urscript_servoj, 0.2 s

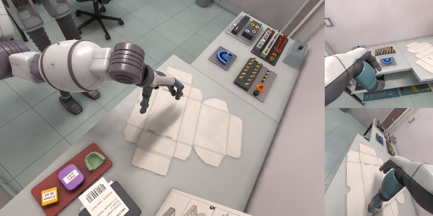R joints 51 19 -21 92 50 -80 -49, 781 -116 918, 24 -6 -97, 34 94 3, 119, tips 21 -14 152, 30 130 154, 6 130 154. L joints 17 46 20 119 57 -76 28, 604 444 1041, 15 -37 -92, -98 -18 -9, 36, tips 22 -28 153, 30 -85 155, 6 -85 155. Torso joints 518. Base. Camera 926 -480 1498, -18 50 -85, 80 58 18
servoj([0.8936, 0.3403, -0.3626, 1.5984, 0.8713, -1.3978, -0.8603]) # right
rq_move(0) # right
set_thumb([0.021, -0.014, 0.152]) # right
set_index([0.030, 0.130, 0.154]) # right
set_middle([0.006, 0.130, 0.154]) # right
servoj([0.2966, 0.8005, 0.3407, 2.0848, 1.0021, -1.3203, 0.4866]) # left
rq_move(178) # left
set_thumb([0.022, -0.028, 0.153]) # left
set_index([0.030, -0.085, 0.155]) # left
set_middle([0.006, -0.085, 0.155]) # left
set_torso([0.518])
set_base([0.000, 0.000, 0.0000])

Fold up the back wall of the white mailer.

servoj([0.9118, 0.3553, -0.3639, 1.5421, 0.9310, -1.3862, -0.9706]) # right
set_middle([0.006, 0.130, 0.155]) # right
servoj([0.3248, 0.7482, 0.3045, 2.0843, 0.9734, -1.2855, 0.5384]) # left
rq_move(212) # left
set_thumb([0.022, -0.038, 0.153]) # left
set_index([0.030, -0.077, 0.155]) # left
set_middle([0.006, -0.077, 0.155]) # left
set_base([0.000, 0.000, 0.0001])
